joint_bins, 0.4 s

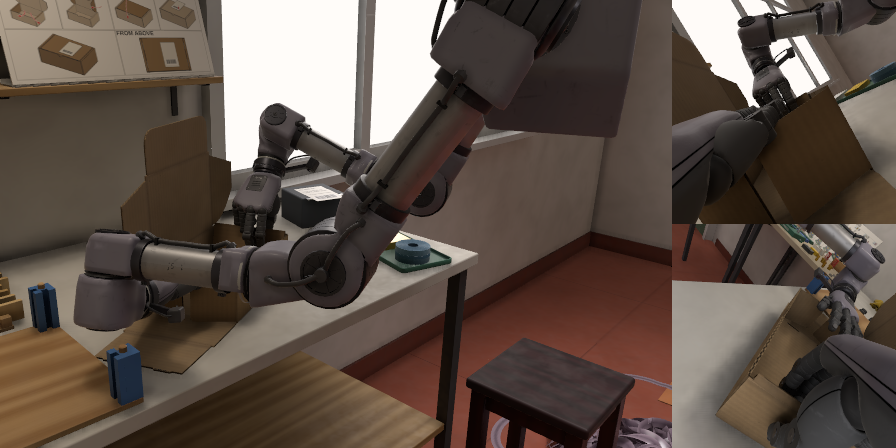R joints 20 -2 94 38 -109 -75, 486 -149 53, 0 2 -100, 0 100 2, 14, tips 15 39 123, 22 68 124, 5 68 124, -12 44 58, -27 38 54. L joints 26 4 64 76 -91 -84, 508 75 12, -7 -58 -81, -10 81 -57, 29, tips 55 -104 74, 30 -143 97, 5 -154 102, -20 -145 97, -44 -120 87. Torso joints 454. Base. Camera 9 912 472, 28 -91 -31, -95 -30 3

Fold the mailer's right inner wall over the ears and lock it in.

128 128 128 128 128 128 0 128 128 128 128 128 128 128 128 128 128 128 128 128 129 126 128 128 127 128 128 128 78 128 128 128 128 128 128 128 128 128 128 128 128 127 126 126 128 128 128 128
